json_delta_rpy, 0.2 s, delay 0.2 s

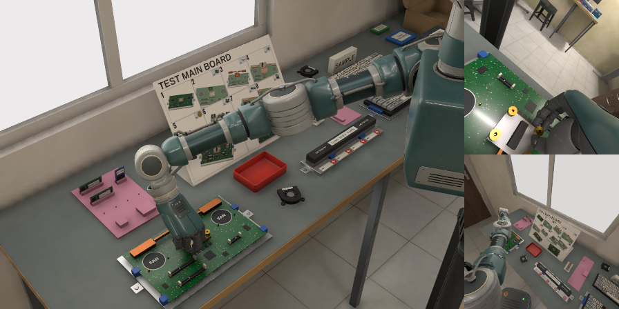R 539 160 851, 8 -4 -100, -89 44 -9, 11, tips 15 34 125, 24 60 125, 6 60 125, -10 40 66, -22 39 60. Base. Camera 189 948 1802, 23 -75 -63, -96 -29 0

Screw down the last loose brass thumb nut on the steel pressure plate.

{"arm": {"position": {"x": -0.3, "y": 0.5, "z": -0.3}, "rotation": {"roll": 0.1, "pitch": -0.5, "yaw": -19.0}, "grip": 0.00, "thumb": {"thumb_x": 1.4, "thumb_y": 11.0, "thumb_z": -3.6}, "index": {"index_x": -1.0, "index_y": -4.1, "index_z": -0.9}, "middle": {"middle_x": -0.7, "middle_y": -5.3, "middle_z": -1.7}, "ring": {"ring_x": 0.0, "ring_y": 0.0, "ring_z": -2.3}, "little": {"little_x": 0.6, "little_y": 0.0, "little_z": -2.2}}}
